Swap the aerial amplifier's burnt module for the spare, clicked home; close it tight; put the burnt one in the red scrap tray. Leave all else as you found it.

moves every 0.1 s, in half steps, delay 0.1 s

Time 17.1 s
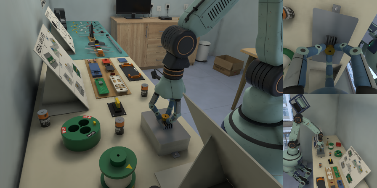C530 R528596377500600500600500494027t500478646i519512646m481509646e590476399

R500500500500610500500m498502500
R500500500499612498500t500499500i501500500m498502500
R500500500499612498500i501500500m499502500
R498500501500614500500t500499500m499502500
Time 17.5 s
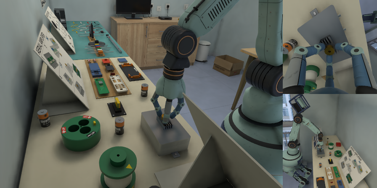C530 R528596377500600500563500423031t500477646i520512647m479510646e590476399

R500500500500616500500t500499500i501500500
R500500500500614500500
R500500500498614501500
R500500500498612501500
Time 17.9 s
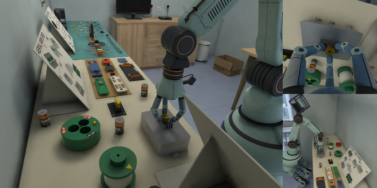C530 R528596377500600500481500402033t500476646i521512647m479512646e590476399

R500500500499614498500
R500500500499612498500
R500500500500612500500
R500500500498614501500
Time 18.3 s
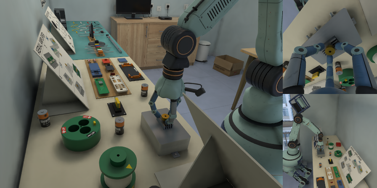C530 R528596377500600500413500450033t500476646i521512647m479512646e590476399

R500500500498616501500
R500500500499612498500
R500500500499614498500
R500500500500614500500
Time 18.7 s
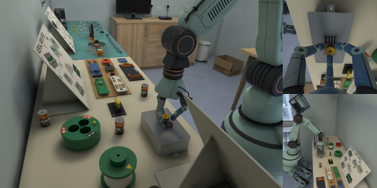C530 R528596377500600500406500534033t500476646i521512647m479512646e589476399

R500500500500614500500
R500500500498614501500
R500500500498614501500
R500500500500612500500
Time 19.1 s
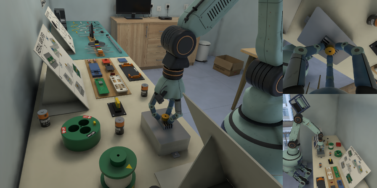C530 R528596377500600500466500594033t500476646i521512647m479512646e590476399

R500500500500614500500
R500500500500614500500
R500500500500614500500
R500500500500606500500
